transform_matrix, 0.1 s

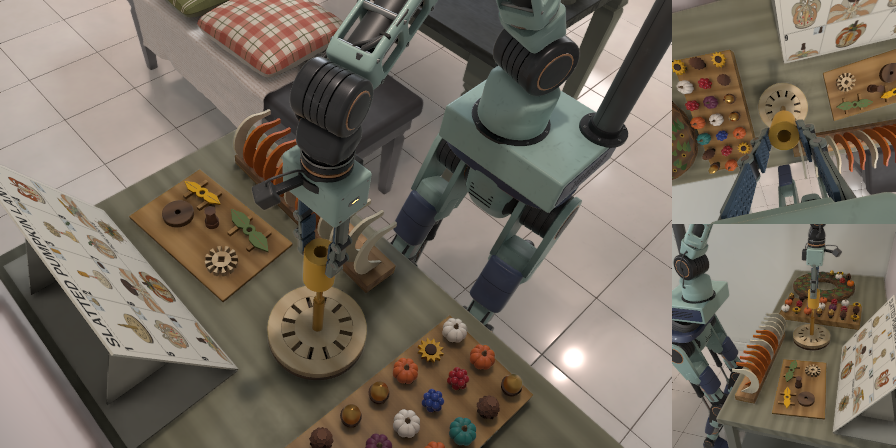R 543 24 248, 1 0 -100, 4 -100 0, 43. Base. Camera 888 368 939, -45 -42 -79, -73 68 6
matrix: 0.999 0.039 0.006 0.543 0.039 -0.999 -0.003 0.024 0.006 0.003 -1.000 0.248; gripper: 0.043
base: 0.000 0.000 0.000

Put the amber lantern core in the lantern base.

matrix: 0.999 0.039 0.005 0.543 0.039 -0.999 0.002 0.026 0.005 -0.002 -1.000 0.242; gripper: 0.034
